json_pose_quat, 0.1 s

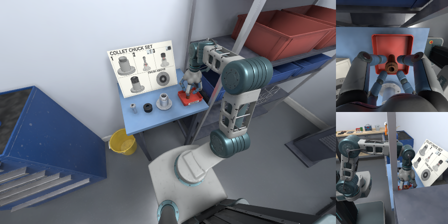R 469 -194 78, 0 0 -100, -72 70 0, 45, tips 0 -32 157, 31 0 157, 0 31 157, -32 0 157. Camera 8 137 602, 54 -21 -81, -36 -93 0
{"arm": {"position": [0.469, -0.194, 0.078], "rotation": [0.001, -0.388, 0.922, 0.000], "gripper": 0.045, "thumb": [0.000, -0.032, 0.157], "index": [0.031, 0.000, 0.157], "middle": [0.000, 0.031, 0.157], "ring": [-0.032, 0.000, 0.157]}}

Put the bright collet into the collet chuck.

{"arm": {"position": [0.469, -0.194, 0.081], "gripper": 0.052, "thumb": [0.000, -0.035, 0.158], "index": [0.035, 0.000, 0.157], "middle": [0.000, 0.036, 0.157], "ring": [-0.035, 0.000, 0.157]}}
